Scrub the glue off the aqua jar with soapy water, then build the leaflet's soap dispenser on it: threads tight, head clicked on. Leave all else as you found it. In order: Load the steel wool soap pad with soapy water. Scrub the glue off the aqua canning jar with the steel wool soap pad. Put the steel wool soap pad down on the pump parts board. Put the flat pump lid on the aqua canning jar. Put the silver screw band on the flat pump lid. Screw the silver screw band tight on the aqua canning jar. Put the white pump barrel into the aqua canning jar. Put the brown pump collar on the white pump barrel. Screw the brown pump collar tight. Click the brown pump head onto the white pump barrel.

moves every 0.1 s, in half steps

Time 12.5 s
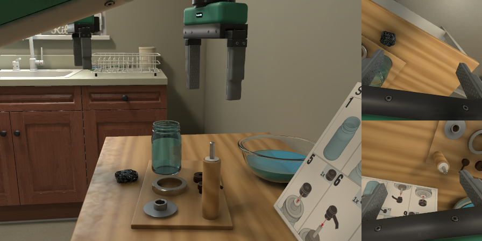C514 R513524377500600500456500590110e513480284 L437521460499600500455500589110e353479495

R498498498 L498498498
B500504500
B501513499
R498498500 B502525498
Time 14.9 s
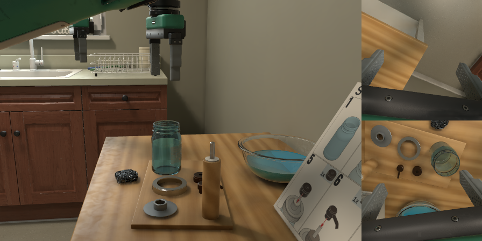C514 R492524432500600500459500591110e488480340 L419521518499600500458500591110e336479557

L516500473498494502500
L530516452495480510500
L541532433489462519500
L543540427480444524500e585478485
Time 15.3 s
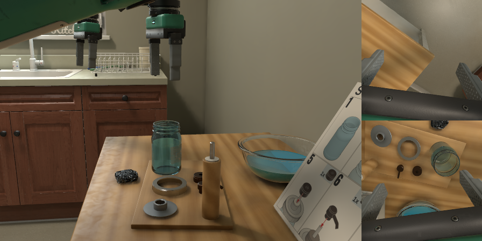C514 R492524432500600500459500591110e488480340 L426526507490599493440500580110e348474555

L539540431474432526500e569490489
L537538435468428525500e554504494
L537536435463426521500e536520501
L539536435461424515500e517532509
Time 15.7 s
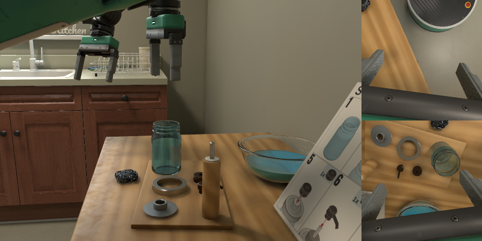C514 R492524432500600500459500591110e488480340 L435534492485591462407500537110e359474553

L543536437459426509500e503538514
L547534438456426503500e491542517
L550534442458426499500
L550534444459424493500e476562522
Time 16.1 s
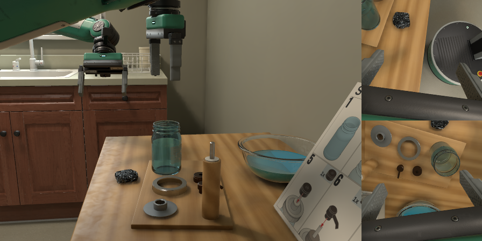C514 R492524432499600500459500591110e488480340 L445543479512575435402500482110e358483556

L550532448461426487500
L549528454465432483500
L545526458470438480500e512490495
L539524463474444478500e544434475
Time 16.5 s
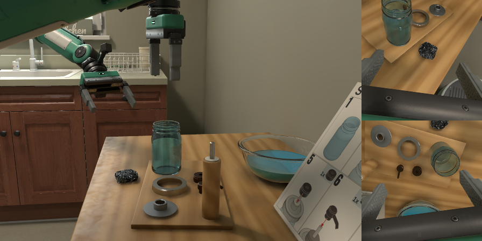C514 R492524432500600500459500591110e488480340 L456550469553554434422500437110e357488558

L533518465478450478500e579398452
L530516474482452479500e596418444
L532518477484452479500e601478458
L536524475486448473500e610548475
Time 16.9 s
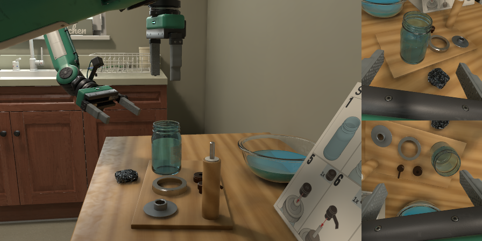C514 R492524432499600500459500591110e488480340 L464554463581535453450500414110e376473548

L536528473488444471500e619608479
L538536467490444473500e630628466
L545544456494448472500e642636437
L539540453496464478500e609618435
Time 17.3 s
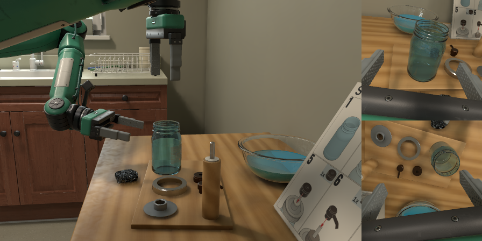C514 R492524432500600500459500591110e488480340 L473563455598515486486500401110e404498539

L525528462497482490500e551594464
L511514481500492496500e513558493
L502504494
hold
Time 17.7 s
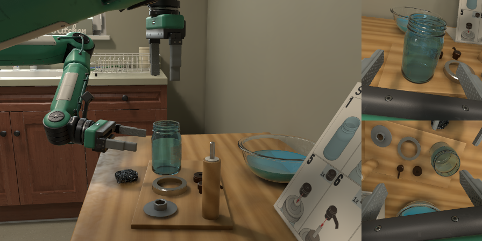C514 R492524432500600500459500591110e488480340 L475566452599512492492500400110e411511534

hold
hold
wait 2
L496498500
hold
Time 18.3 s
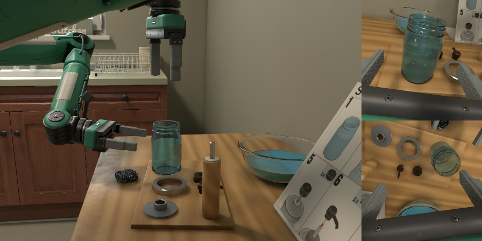C514 R492524432499600500459500591110e488480340 L475566452599512491491500400110e411511534

hold
L500498500
L510498497e494512506
L524500496e489532511
L544502493e490546507
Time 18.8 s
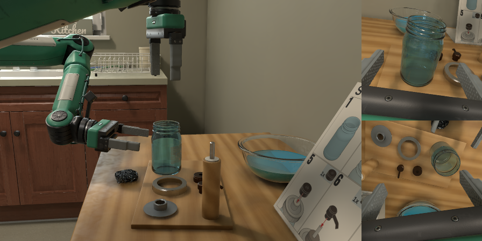C514 R492524432500600500459500591110e488480340 L478566451599512491491500400110e410514535

L558504492e502538496
L560504491e513518487
L554506494e517504485
L540502497e515500485
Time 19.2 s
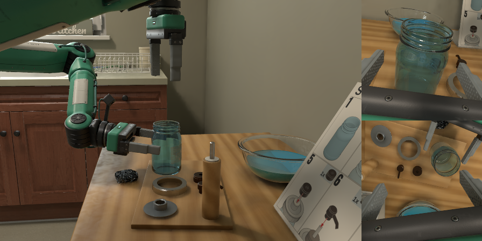C514 R492524432499600500459500591110e488480340 L491568450599512492491500400110e412519533

L522498496e509498491
L508498497e504498498
hold
L498500500
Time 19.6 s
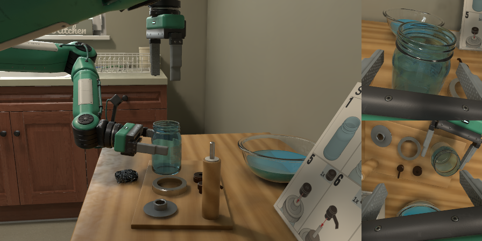C514 R492524432499600500459500591110e488480340 L494568449599512491491500400110e413519532

hold
hold
hold
R498498500500500500472 L498498500500500500460
L498498500500500500460
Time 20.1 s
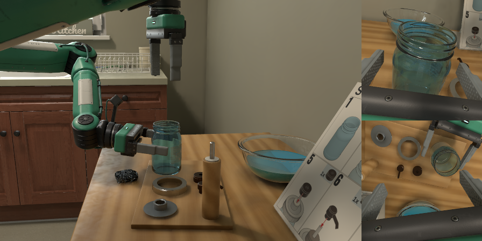C514 R492524432499600500459500591110e488480340 L494568449599512491491500400102e413519532

L498498500500500500460
L498498498500500500460
L498498498500500500490
L498498498500500498490
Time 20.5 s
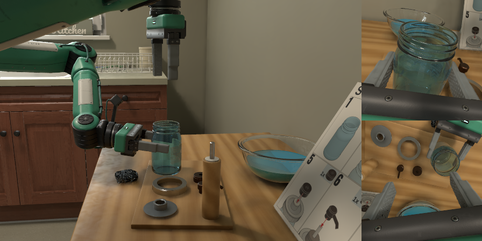C514 R492524432499600500459500591082e488480340 L494568449599512492491500400076e413519532

L498498498500500498490
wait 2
L498498500
L498494500
L498488500
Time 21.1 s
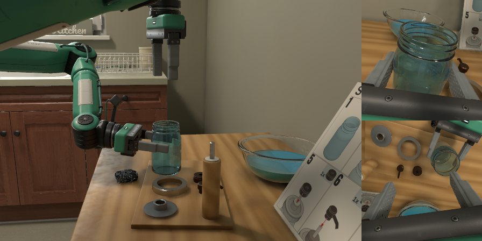C514 R492524432499600500459500591082e488480340 L494568449599512491491500400076e413520532

L498478498500506500500
L498470496500516500500e485466517
L500468494500532498500e468462533
L499474490500550498500e453470544
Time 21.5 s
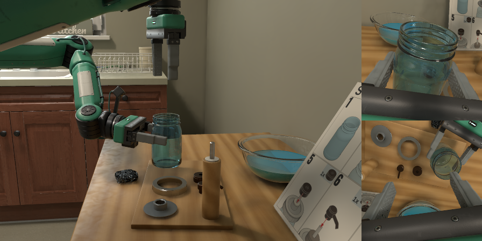C514 R492524432499600500459500591082e488480340 L494562448596512474474500403076e409514535

Re502504504 L497482492500556500500e443490546
Re502500504 L496486494500552500500e447512540
L494488494500548498500
L493490492500544498500
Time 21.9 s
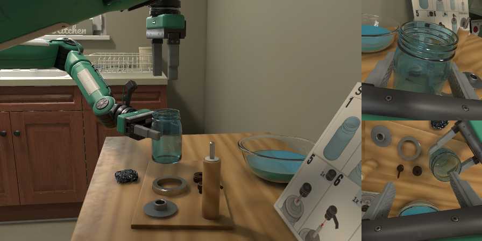C514 R492524432499600500459500591082e488480340 L494560446579511439439500421076e398516545

L493492492500534498500
L496496502500520500500
L502498502502512500500
L502498502502510500500
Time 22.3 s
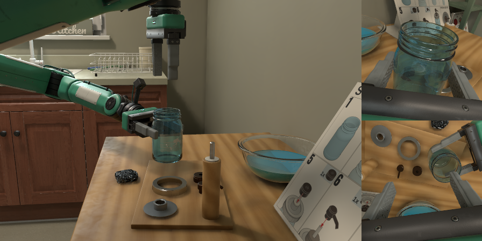C514 R492524432499600500459500591082e488480340 L494560446568513428427500431076e387542546

L496500506498510500500e460636455
L494496506498512498500
L496494502498514498500
L498492498500514498500
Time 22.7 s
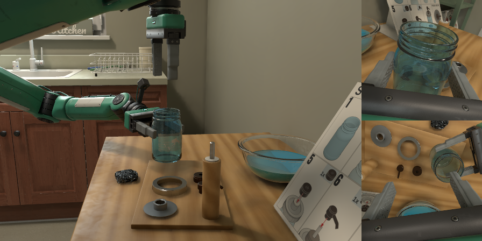C514 R492524432499600500459500591082e488480340 L493560447561512421421500439076e381562538

L498494498500514500500
L496494498500514500500
L496496498500514498500
L496496498500532498500
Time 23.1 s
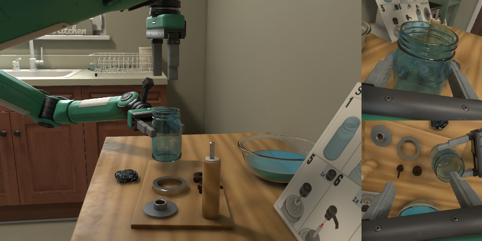C514 R492524432499600500459500591082e488480340 L493560447550513414414500450076e382566535

L494496500500558500500
R492504501 L490496505500574500500
R482514503500502500500 L488496507500580498500
R469542508500508500500 L495500516500570498500
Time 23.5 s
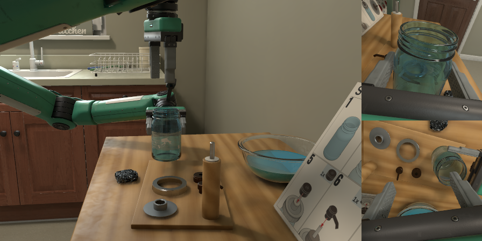C514 R490527433500600500460500592082e488481341 L491559449498512401400500502076e399564525

R455576513500516500500 L506506530500556500500
R449602516500524500500e511536517 L513516535500536500500
R449610516502528500500e510536523 L514526531
R449610516502530500500 L510530519
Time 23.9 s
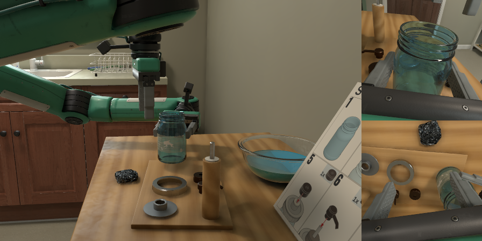C514 R479549437500600500478500597082e491487344 L494564456477511403403500523076e413557515

R449612516500530500500 L502526506502500500500
R451610514500528500500 L500518500
R455606513502524500500 L498510500
R463584511502516500500
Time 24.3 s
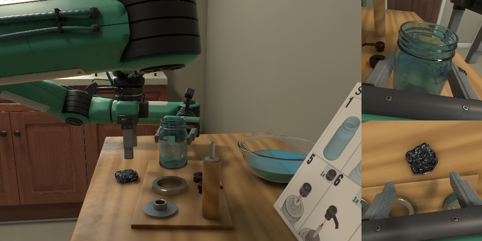C514 R469573440500600500497500600082e493498351 L495568456477512403403500523076e414557513

R474554506500508500500
R486526503
hold
R498500500
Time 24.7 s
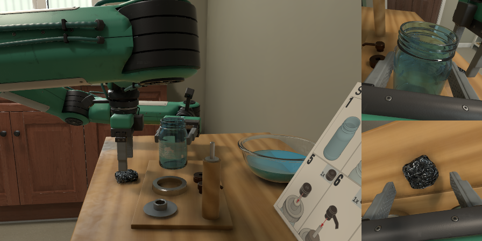C514 R467579441500600500500500600082e493503354 L495568456477512403403500523076e414557513

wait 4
R498496500
hold
hold
R498508498500488498500
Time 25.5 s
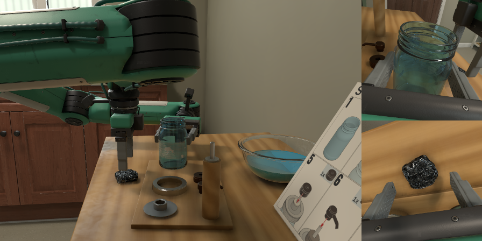C514 R467578441500600500499500600082e493503354 L495568456477512403403500523076e414557513

R500520496500476498500
R500532496500478500500e500512504
R500540498500484500500e500516506
R498534500e502522502
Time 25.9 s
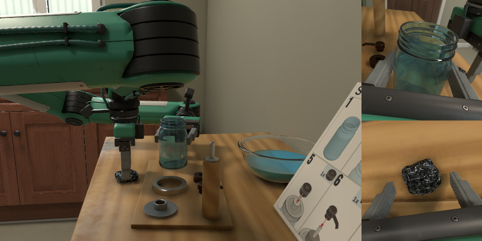C514 R467585440500600500484500599082e493505355 L495568456477512403403500523076e414558513

R498522498e500518504
R498510498 Le506494498
hold
hold
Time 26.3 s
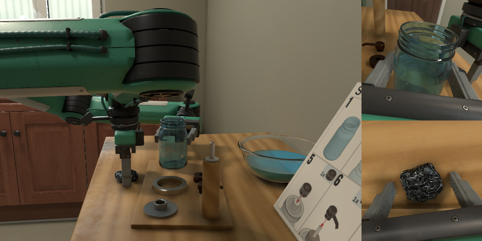C514 R467588440500600500483500599082e493507355 L495568456477512403403500523076e414557513

hold
R498498500500500500460
R498498500500500500460
R500498500500500500460
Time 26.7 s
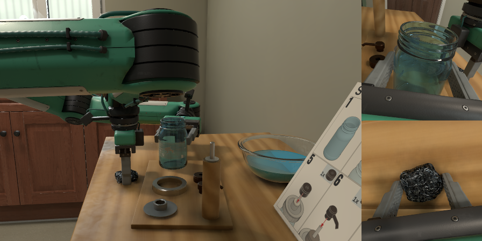C514 R467588440500600500483500599050e493507356 L495568456477512403403500523076e414557513

hold
hold
hold
R498496498500500500492
R498482498
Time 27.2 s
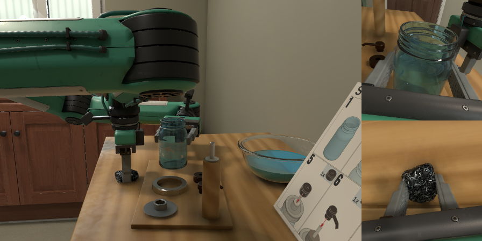C514 R467588440500600500483500599039e493507355 L495568456477512403403500523076e414557513

R500462498
R513434493500508500500
R529412488500518502500
R553412480500534506500
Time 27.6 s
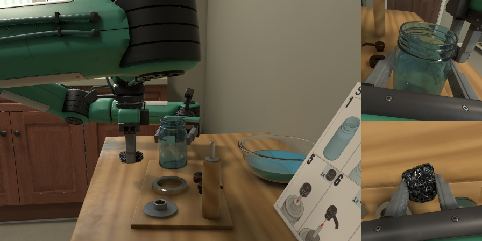C514 R472573438499600500493499600039e493500351 L495568456477512403403500523076e414557513

R572424474501550510500
R588436471501560512500
R592450475501564510500
R597460483503564510500e496490468
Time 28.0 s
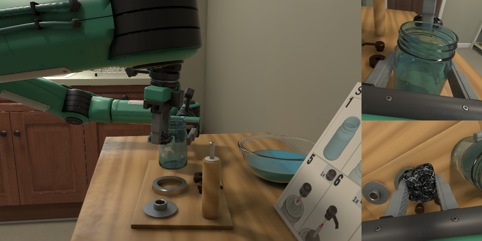C514 R492560433491600504538500592039e492496339 L495568456477512403403500523076e414557514

R603464488505566510500e496492476
R606470494507566508500e499500488
R606476502506564506500e500502500
R605482512508564505500
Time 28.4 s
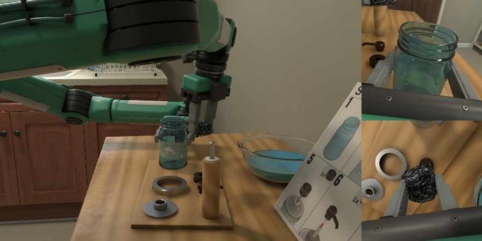C514 R515554432489598514578500563039e491495336 L495568456477512403403500523076e414557514

R608486522510564505500
R607490532510564503500
R607494538510566501500
R608500546510560501500
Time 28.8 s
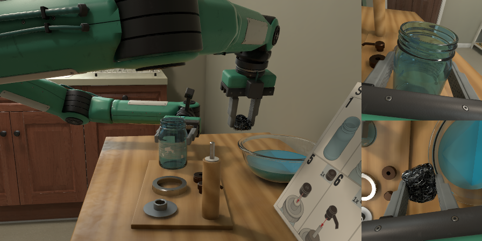C514 R540553438494597525598501519039e492497344 L495568456477512403403500523076e414557514

R606508550508552499500
R594526551506536498500
R576546544504520496500
R542580527502510496500
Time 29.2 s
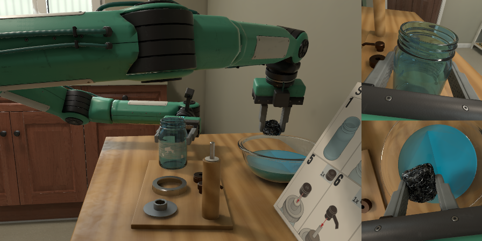C514 R559560447501596530600501495039e492503364 L495568456477512403403500523076e414557514

R511602511
R498594500
R496568500
R496540500
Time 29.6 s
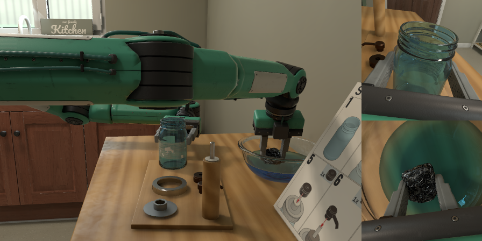C514 R560579448502596530600500494039e492514367 L495568456477512403403500523076e414557514

R496520500
R496508500
hold
hold
hold
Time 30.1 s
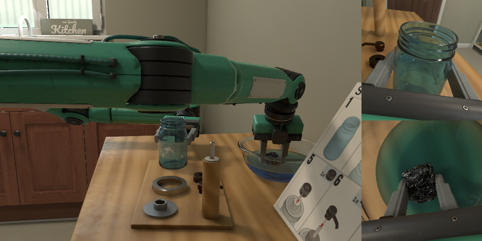C514 R560581448502596529600500494039e492515368 L495568456477512403403500523076e414557514

R496480498
R496460498
R496430498e499464508 Le506498494
R494406498e498448504
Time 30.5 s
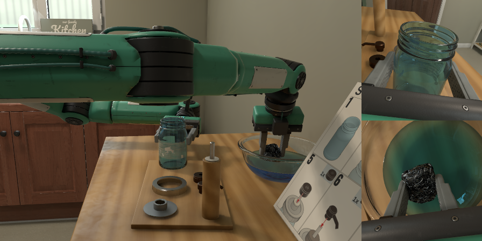C514 R560573448502596529600500494039e492511367 L495568456477512403403500523076e414557514

R484394497502498500500
R463404493502494502500
R431444487508486501500
R402486481516476501500
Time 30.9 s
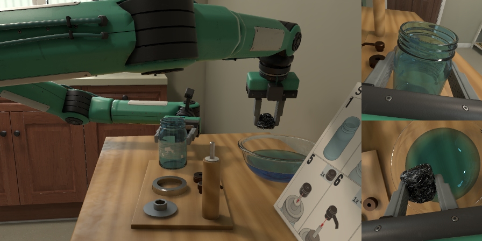C514 R552554447501595532600499500039e493500356 L494568456477512403403500523076e414557514

R386510477522468502500
R380520479523464506500
R382532481523464508500
R384542481523464508500
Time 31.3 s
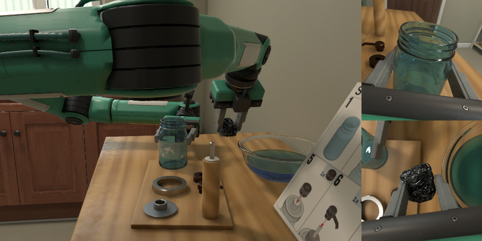C514 R527558443489588546597500524039e492506334 L495568456477512403403500523076e414557514

R396552482521466508500
R413560485517472509500e491552461
R441554490510482505500e494538480
R472540496504492502500e498524494
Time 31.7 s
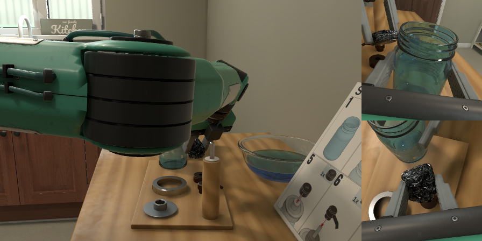C514 R509570439475581553590500543039e490516323 L495568456477512403403500523076e414557513

R490522499
hold
hold
R498498500
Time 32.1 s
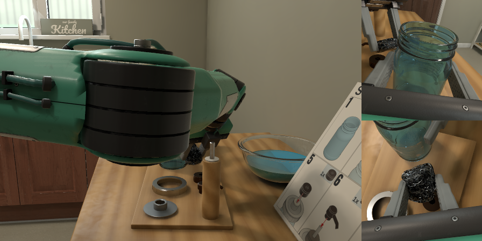C514 R508573439474581553590500544039e490517323 L495568456477512403403500523076e414557514

hold
hold
R494498506
R489498513
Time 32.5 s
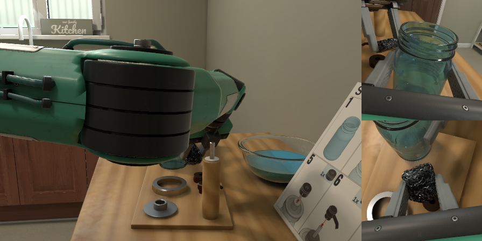C514 R507573440474581553590500544039e490517324 L495568456477512403403500523076e414557514

R482500521
R476500532
R475502538
R475506536
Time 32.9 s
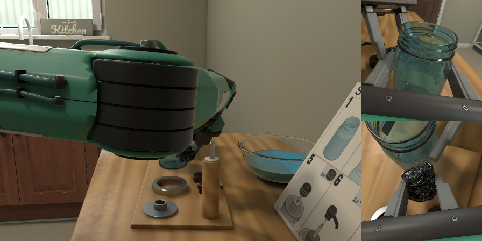C514 R503573446474581553590500544039e491517328 L495568456477512403403500523076e414557514

R482532523
R491554511
R494518504
R494464502
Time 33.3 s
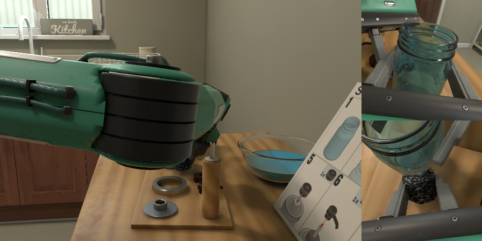C514 R502580448474581553590500544039e491521331 L494568457477512403403499523076e414557514

R494482504
R494532504500502500500e501512512
R494514502
R494462502502502500500
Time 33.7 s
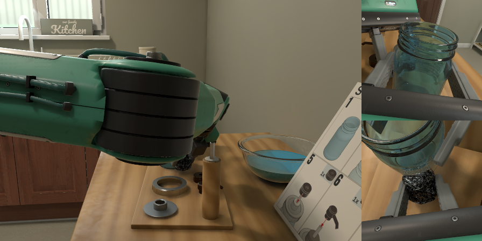C514 R502580448475581553590500543039e492520331 L494568457477512403403499523076e414557514

R494482504
R494532504
R494514502500502502500
R496464502
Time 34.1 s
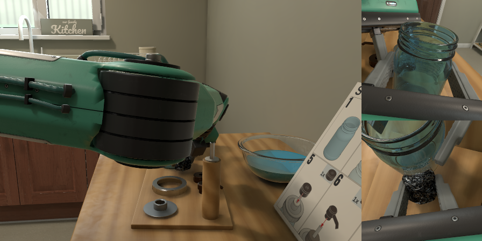C514 R501580448475581554591500542039e491520330 L494568457477512403403499523076e414557514

R494482504
R492532505
R494514502500502500500 L500500494
R496464502
